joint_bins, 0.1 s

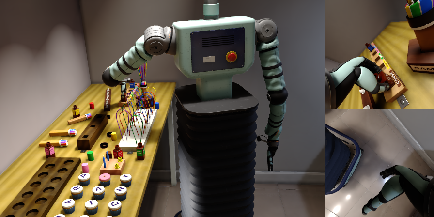R joints -12 13 0 46 34 -51 17, 56 -335 555, -67 24 -70, 64 -27 -72, 81, tips 13 -10 103, 18 89 104, 3 90 105. L joints 26 47 -24 70 75 -52 4, 536 382 881, 1 -4 -100, -97 25 -2, 25, tips 12 -19 104, 17 -56 105, 3 -57 105. Torso joints 368. Base. Camera -1483 449 1588, 92 -13 -37, -17 -98 -6

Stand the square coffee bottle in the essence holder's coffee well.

128 128 128 128 128 128 128 255 128 128 128 128 128 128 128 128 128 128 128 128 128 128 129 126 30 128 128 128 128 128 128 128 128 128 128 128 128 128
